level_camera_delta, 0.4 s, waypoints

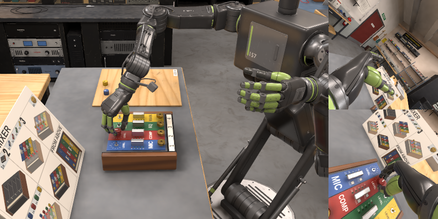R -144 682 902, 2 100 -1, -77 1 -63, 21, tips 15 27 124, 24 63 125, 7 64 126, -10 43 56, -22 42 51. L 195 363 676, -95 -9 29, 28 13 95, 96, tips 15 12 123, 21 -106 124, 4 -106 125, -13 -107 122, -28 -104 102. Base. Camera 782, 1 55 83, 100 -2 0

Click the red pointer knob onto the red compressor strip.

R500480500500500500509t500497500i500506500m500506499r500498506l501498506 L501500500500500500500 B500500500
